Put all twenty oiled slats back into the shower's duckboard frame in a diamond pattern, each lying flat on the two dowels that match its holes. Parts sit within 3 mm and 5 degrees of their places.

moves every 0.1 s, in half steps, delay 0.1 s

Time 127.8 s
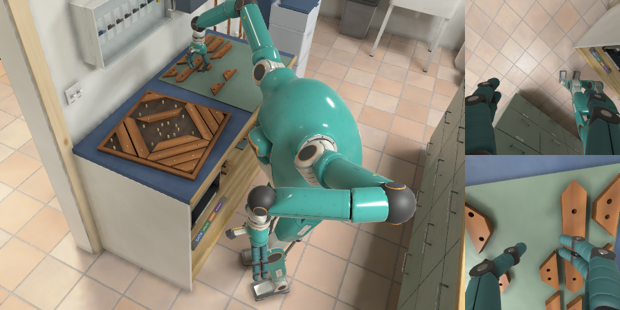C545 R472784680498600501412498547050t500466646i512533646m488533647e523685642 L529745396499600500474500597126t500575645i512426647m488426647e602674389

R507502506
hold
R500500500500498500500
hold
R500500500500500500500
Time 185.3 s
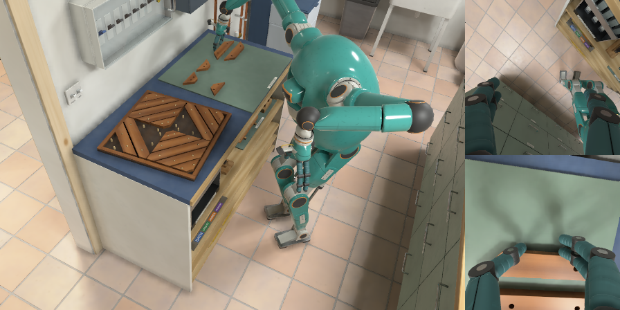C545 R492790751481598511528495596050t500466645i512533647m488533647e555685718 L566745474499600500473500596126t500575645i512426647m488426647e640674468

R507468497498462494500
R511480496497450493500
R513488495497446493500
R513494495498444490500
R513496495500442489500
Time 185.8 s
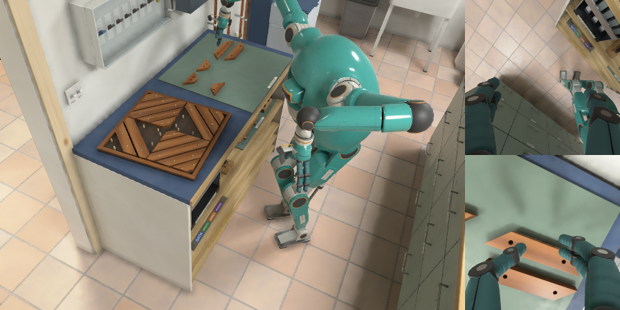C545 R494784749484599502489496599050t500466645i512533647m488533647e557683718 L566745474499600500473500596126t500575645i512426647m488426647e640674468

R515500494501440491500
R515502494502442493500
R513508495504442492500
R511510494503442490500
R507514495505442492500
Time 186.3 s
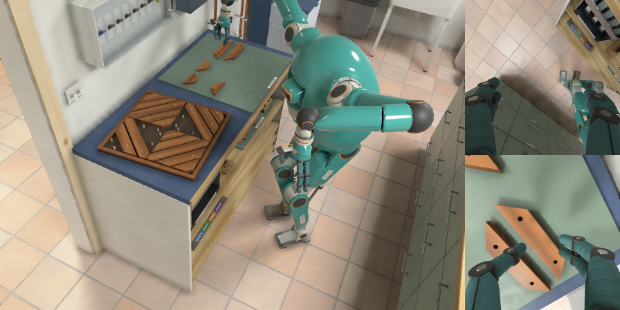C545 R498785748492600498438497579050t500466645i512533647m488533647e557684719 L567745474499600500473500596126t500575645i512426647m488426647e640674468

R505516496506444493500
R505520496504450494500
R504520499504460494500
R500514500503476497500
hold
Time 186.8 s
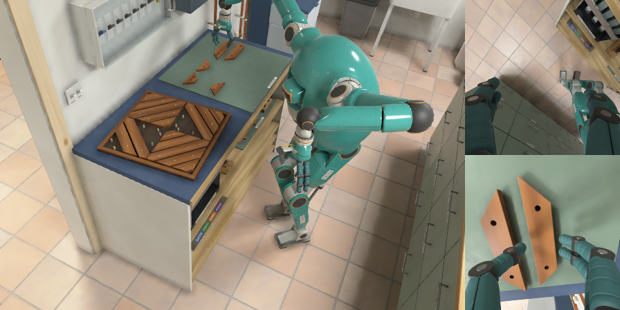C545 R500789747499600501410498544050t500466645i512533647m488533647e555687720 L566745474499600500473500596126t500575645i512426647m488426647e640674468

hold
hold
R503510501500498500500
R503520503500496500500
R503522503
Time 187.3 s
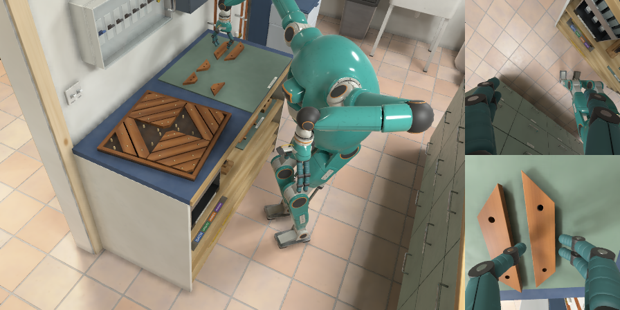C545 R500792747499600501409499541050t500466645i512533647m488533647e555689720 L566745474499600500473500596126t500575645i512426647m488426647e640674468

R501518502501498502500
R500514500
R500512500500500500500
R500506500
hold
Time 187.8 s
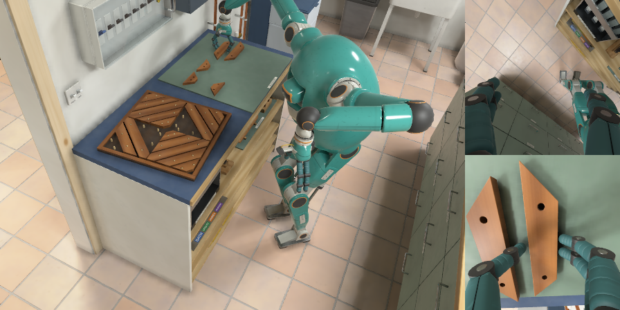C545 R500795748498600501409498541050t500466645i512533647m488533647e554691720 L566745474499600500473500596126t500575645i512426647m488426647e640674468

hold
Rt500508500i500491500m500491500
Rt500502500i500498500m500498500
Rt500509499i500493499m500493499
Rt500502500i500498500m500498500
Rt500509498i500492498m500492498
Rt500515496i500487497m500487497
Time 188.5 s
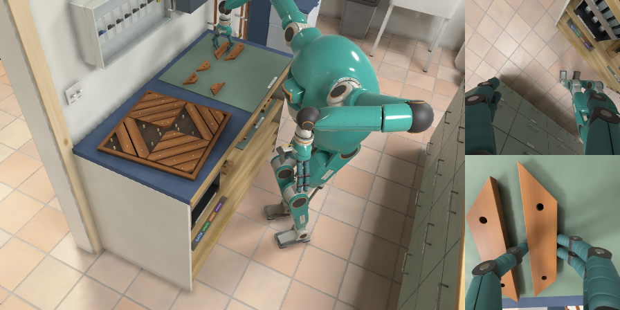C545 R500795748498600501409498541041t500471645i512529647m488529647e554690720 L566745474499600500473500596126t500575645i512426647m488426647e640674468

Rt500520494i500484496m500484496
hold
R499486498t500520493i500485496m500485496
R499462496
R494448472500496500500
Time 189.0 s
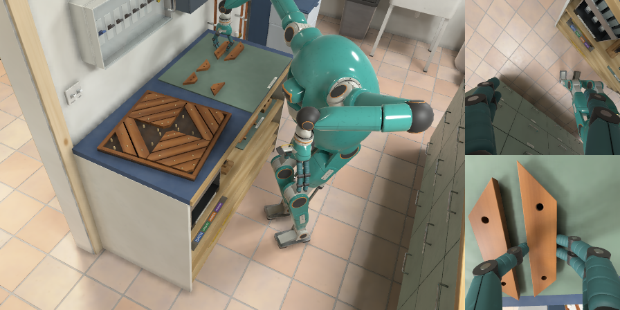C545 R500791747498600501409498541038t500472645i512527646m488527646e555688720 L566745474499600500473500596126t500575645i512426647m488426647e640674468

R488448434497490499500
R480462401499484498500
R474482384499482498500
R473496376499482498500
R474500373499480498500
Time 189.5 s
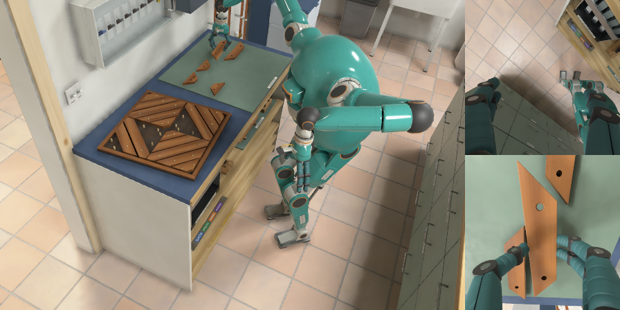C545 R495783722499600500404499528038t500472645i512527646m488527646e556682718 L566745474499600500473500596126t500575645i512426647m488426647e640674468

R474500373499480498500
R474500373497480499500
R473502376497480497500
R473502376499480496500
R474502373499482498500
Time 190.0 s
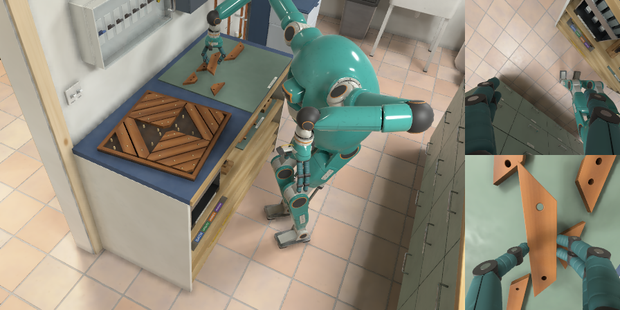C545 R488784688501600500400501509038t500472645i512527646m488527646e548696719 L566745474499600500473500596126t500575645i512426647m488426647e640674468

R474500373498482501500e436584483
R472500374499480498500e425578466
R472500374499480498500e421580453
R472500374499480498500e420576440
R477504374499480498500e422568427
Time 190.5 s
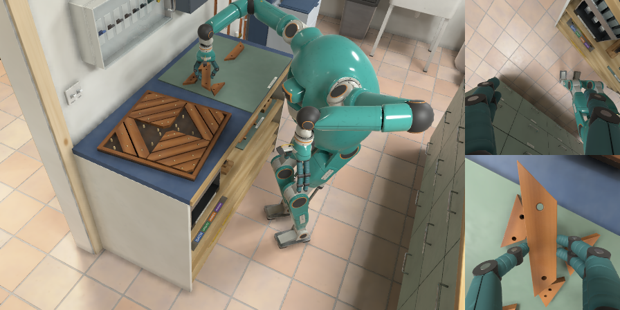C545 R480784654503600500400503492038t500472645i512527646m488527646e529718709 L566745474500600500473500596126t500575645i512426647m488426647e640675468

R474498373500480500500e424552415
R474500373500482500500
R475502375499482498500
R473500376499480498500
R472500374500480500500
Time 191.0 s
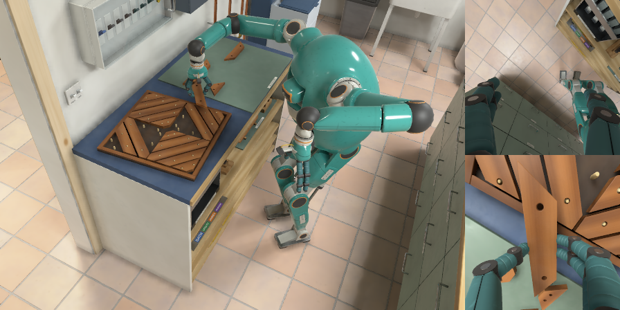C545 R473783620505600501404505474038t500472645i512527646m488527646e510729683 L566745474499600500473500596126t500575645i512426647m488426647e640674468

R474500373500480500500
R476502377500482500500
R476506383500482500500
R479512403500484500500
R485520431500490500500
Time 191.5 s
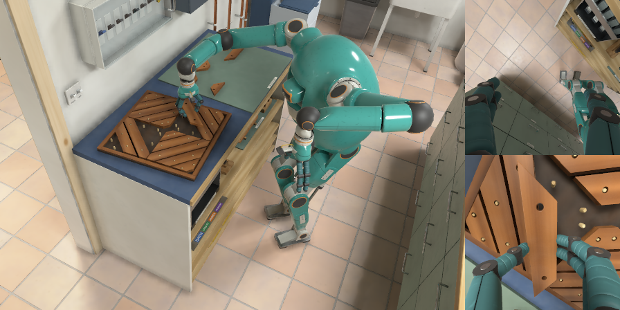C545 R467785588506600502410506458038t500472645i512527646m488527646e502731652 L566745474499600500473500596126t500575645i512426647m488426647e640674468

R492520462500494500500
R496510484
hold
R501500502499500503500
hold
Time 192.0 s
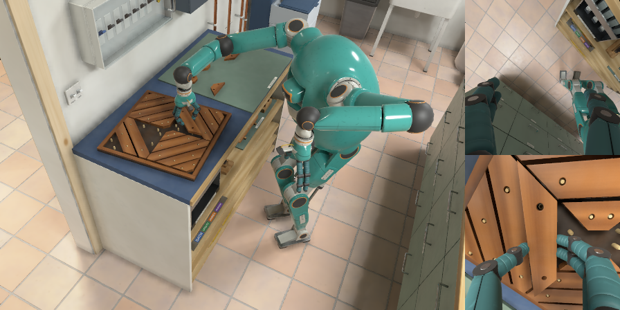C545 R466787583505600502411506455038t500472645i512527646m488527646e502732646 L566745474499600500473500596126t500575645i512426647m488426647e640674468

hold
hold
R500502500
R499506498499502498500
R499510498
R499510498500502500500
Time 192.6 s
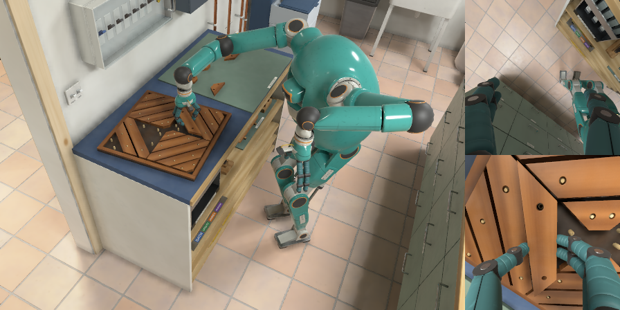C545 R466789583506600502410506456038t500472645i512527646m488527646e502733646 L566745474499600500473500596126t500575645i512426647m488426647e640674468

R499510498
R500508500
R500506500
R500504500
hold
hold
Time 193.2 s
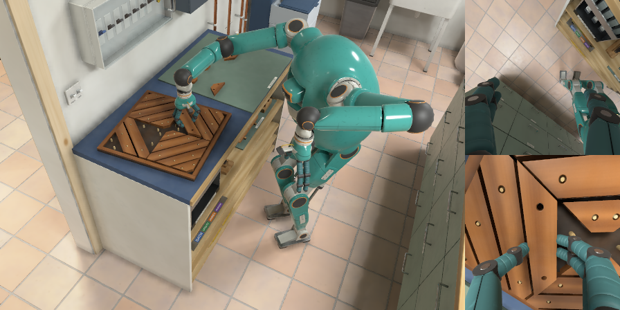C545 R466790583506600502410506457038t500472645i512527646m488527646e502734646 L567745474499600500473500596126t500575645i512426647m488426647e640674468

R500500500
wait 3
Rt500515496i500488497m500488497
Rt500505499i500496499m500496499
Rt500499500i500501500m500501500
Rt500498500i500502500m500502500
Rt500497500i500503500m500503500
Rt500497500i500503500m500503500
Rt500497500
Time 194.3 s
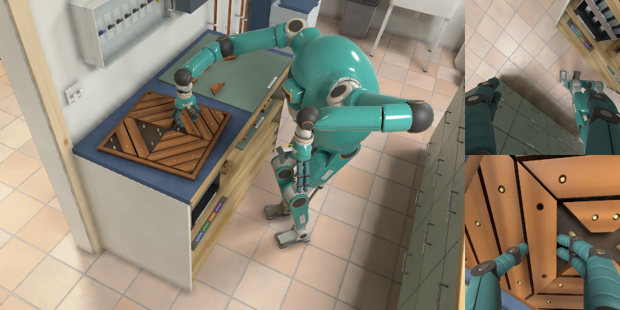C545 R466790583505600502410506457045t500469645i512531646m488531647e502734646 L566745474499600500473500596126t500575645i512426647m488426647e640674468

hold
R499496503i500501500m500501500
R501480508i500501500m500501500
R501464521500496500500t500499500
R506466557500476500500
R510480595500452500500
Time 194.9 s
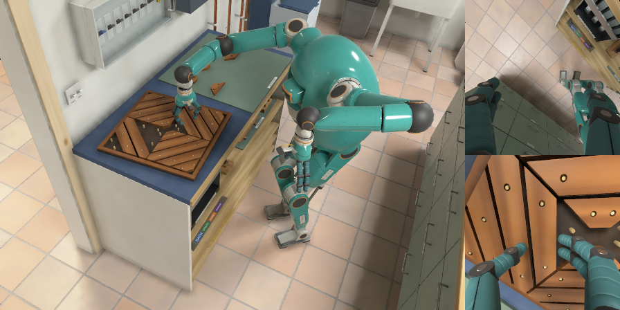C545 R466785586505600502412505454049t500467645i512532646m488532646e502731652 L566745474499600500473500596126t500575645i512426647m488426647e640674468

R512494613498440501500
R514498617498436501500
R514500617498436501500
R512500617500436500500
R512500617499436498500e543470599
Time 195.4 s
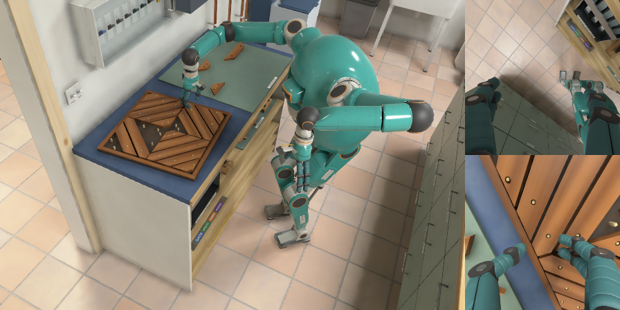C545 R469784617501600503450503413049t500466645i512532646m488532646e509728682 L566745474499600500473500596126t500575645i512426647m488426647e640674468

R514498617497434499500e548464595
R514500617497434499500e555464590
R514500617497436499500
R511498615497436499500
R512500617497434499500
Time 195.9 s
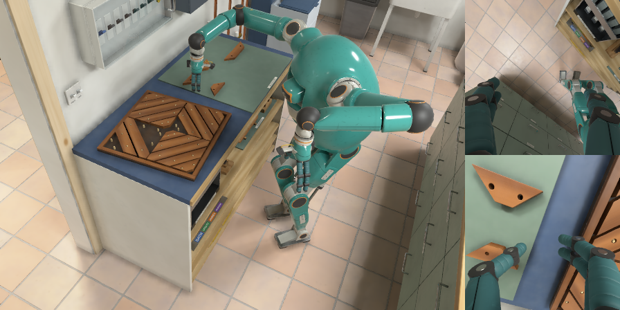C545 R473784648500600501508501400049t500466645i512532646m488532646e524718705 L566745474499600500473500596126t500575645i512426647m488426647e640674468

R512500617499434498500
R512498617500434500500
R511500615497434499500
R511502615497436499500
R511506615499436498500
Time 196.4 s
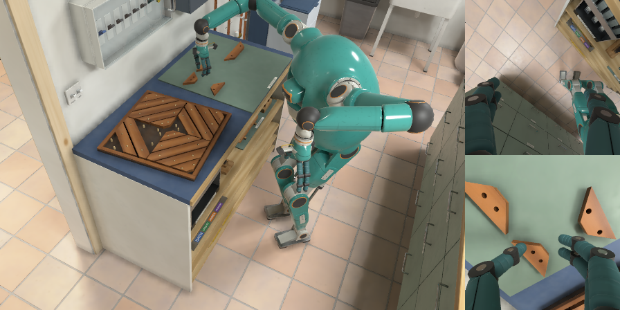C545 R476784680500600500563499423049t500466645i512532646m488532646e540706717 L566745474499600500473500596126t500575645i512426647m488426647e640674468

R511514609499438498500
R509526582499450498500
R506532551500466500500
R503522525500482500500
hold
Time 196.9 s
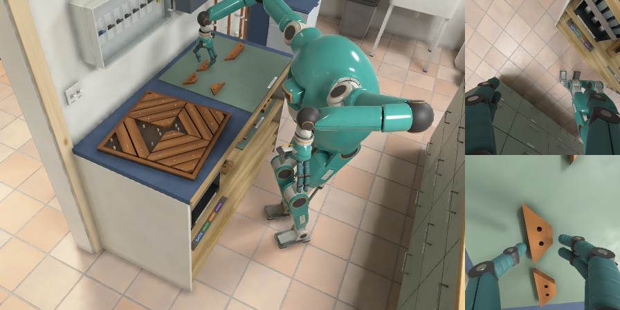C545 R478789702501600499590498457049t500466645i512532646m488532646e545703719 L566745474499600500473500596126t500575645i512426647m488426647e640675468

hold
hold
R500508500500498500500
R499518503500496500500
R499518503
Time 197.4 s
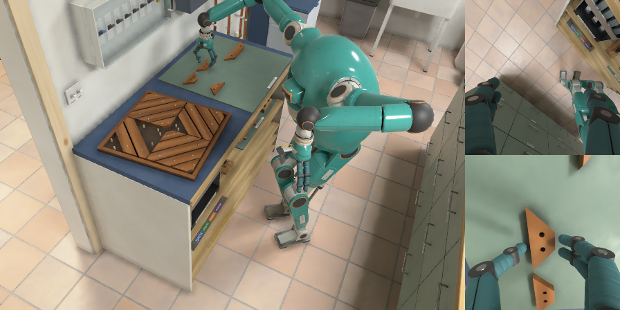C545 R478792702502600499591498459049t500466645i512532646m488532646e544704719 L566745474499600500473500596126t500575645i512426647m488426647e640675468

R501514502
R500512500
R500510500
R500506500
hold
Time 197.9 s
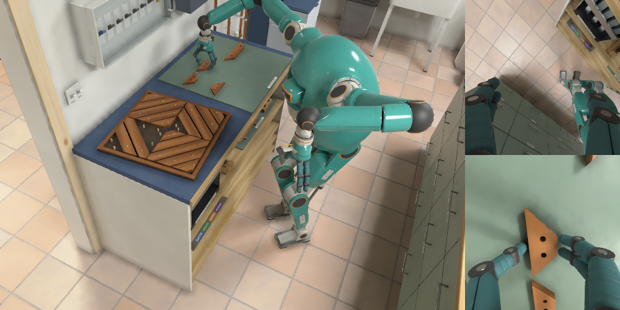C545 R478794702502600499591498459049t500466645i512532646m488532646e544705719 L566745474499600500473500596126t500575645i512426647m488426647e640675468

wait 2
Rt500508500i500495500m500495500
Rt500510500
Rt500504500m500495500
Ri500499500m500499500
Rt500506498i500494499m500494499
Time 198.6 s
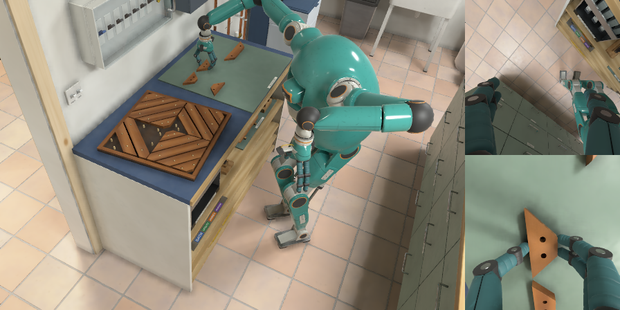C545 R478794702502600499591498459042t500471645i512530647m488530647e544705719 L566745474499600500473500596126t500575645i512426647m488426647e640675468

Rt500515495i500489497m500489497
Rt500520494i500485496m500485496
hold
R499488498t500519494i500485496m500485496
R499466496
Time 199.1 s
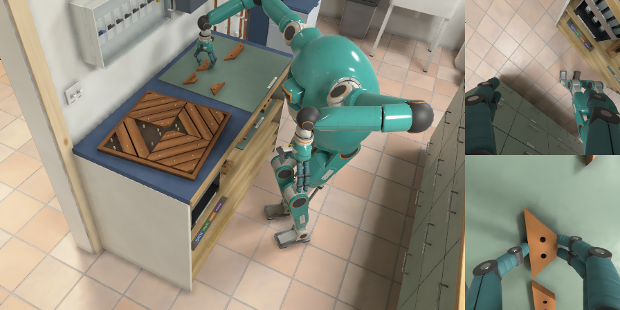C545 R478794702502600499591498459038t500473645i512528646m488528646e544705719 L566745474499600500473500596126t500575645i512426647m488426647e640675468

R495450476500510500500
R491450441501528502500
R484464412503546501500
R480482394502556499500e461532482
R479496386501558502500e450540474
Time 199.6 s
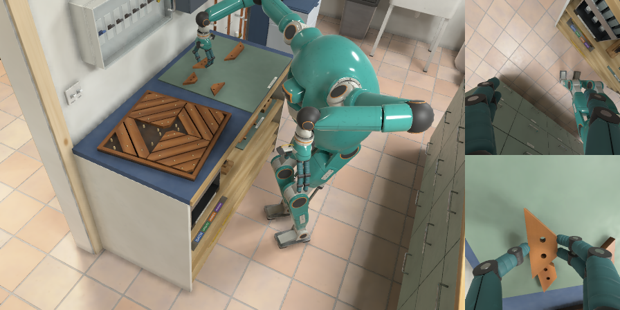C545 R475783685501600500575499434038t500473645i512528646m488528646e540706717 L567745474499600500473500596126t500575645i512426647m488426647e640675468

R478500384501560502500e445544467
R479500386503562501500
R481502385502560499500
R478498384501560502500
R478500384501562502500
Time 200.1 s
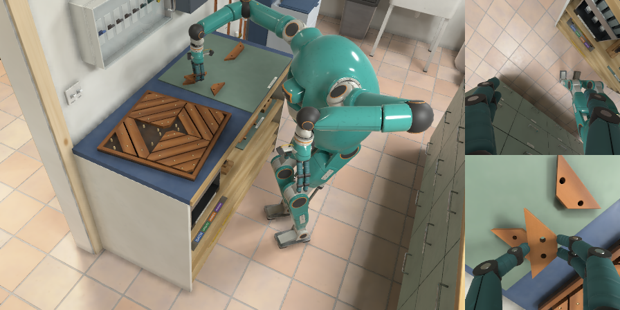C545 R469783654500600501529501404038t500473645i512528646m488528646e524718705 L566745474499600500473500596126t500575645i512426647m488426647e640675468

R479502386503562501500
R477502387503560501500
R476500385503560501500
R478500384502560499500e450518401
R479500386502560499500
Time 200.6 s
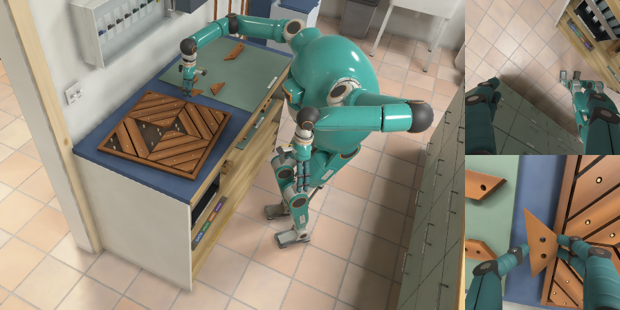C545 R463783623501600503474503404038t500473645i512528646m488528646e508727681 L566745474499600500473500596126t500575645i512426647m488426647e640674468

R479500386503560501500
R479502386500560500500
R479500386500560500500
R480502388502560499500
R479506393503556501500
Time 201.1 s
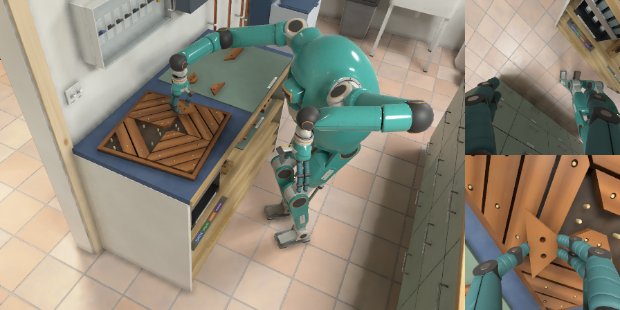C545 R458784592505600503426506432038t500473645i512528646m488528646e501729650 L566745474499600500473500596126t500575645i512426647m488426647e640674468

R484512410501548502500
R487520437501534502500
R491520465498520501500
R496510484498508501500
hold
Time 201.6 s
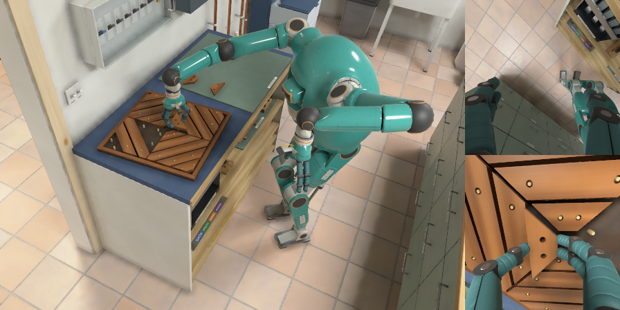C545 R455787577506600502411506455038t500473645i512528646m488528646e503729631 L566745474499600500473500596126t500575645i512426647m488426647e640674468

R500500500
hold
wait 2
R501504502501502502500
R501510502
R498512501
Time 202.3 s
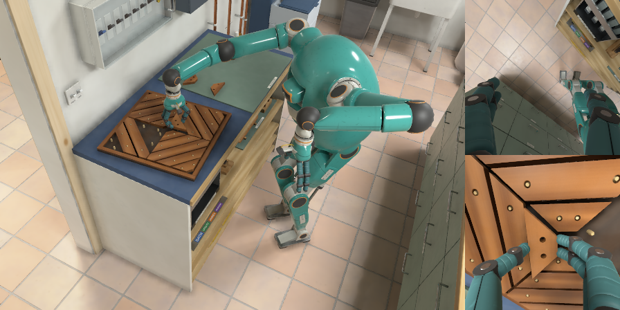C545 R455788578505600502410505456038t500473645i512528646m488528646e503730632 L566745474499600500473500596126t500575645i512426647m488426647e640674468

R500510500
R500510500
R500510500
hold
hold
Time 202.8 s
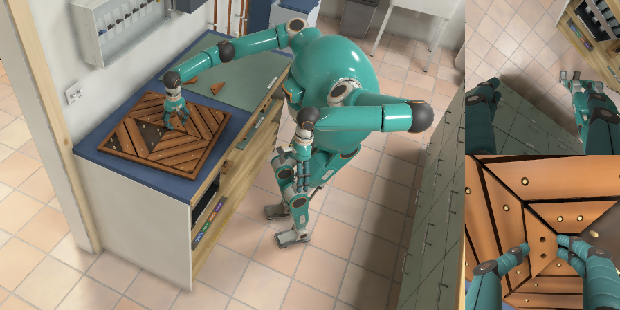C545 R455790578505600503410505456038t500473645i512528646m488528646e503731631 L566745474499600500473500596126t500575645i512426647m488426647e640674468

R500504500t500512497i500490498m500490498
Rt500503500i500498500m500498500
Rt500499500i500501500m500501500
Rt500497500i500502500m500502500
Rt500496500i500503500m500503500
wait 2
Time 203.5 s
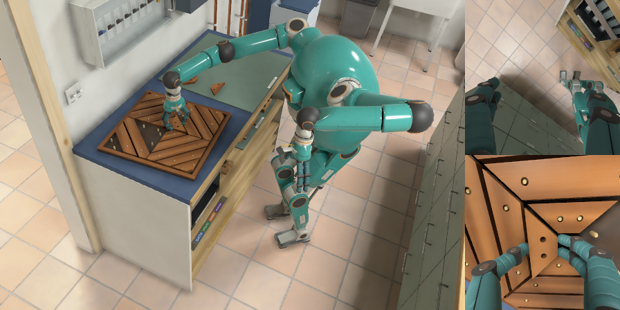C545 R455790578505600502410505456044t500471644i512532647m488531647e503731631 L566745474499600500473500596126t500575645i512426647m488426647e640674468

Rt500497501
R501496504
R504476511t500496501
R510462528500504500500e488486549
R524468566500510500500e490496593
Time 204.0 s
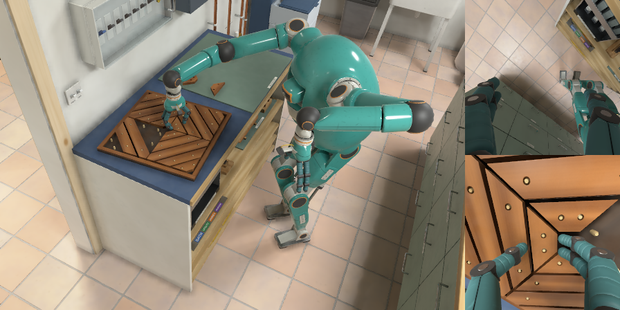C545 R455787579505600502410505456048t500467645i512532647m488532647e502729636 L566745474499600500473500596126t500575645i512426647m488426647e640674468

R539484599500514500500e499512629
R546492617498518501500e511516643
R548500623500520500500e523512641
R549500625500520500500
R549498625500520500500
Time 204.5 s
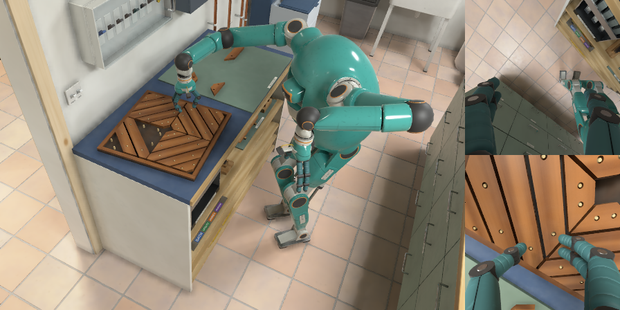C545 R466784607503600502405503470049t500467645i512532647m488532647e506732673 L566745474499600500473500596126t500575645i512426647m488426647e640674468

R549498627499520498500
R549500627499520498500
R549500625500520500500
R549500625500520500500
R549500625500520500500
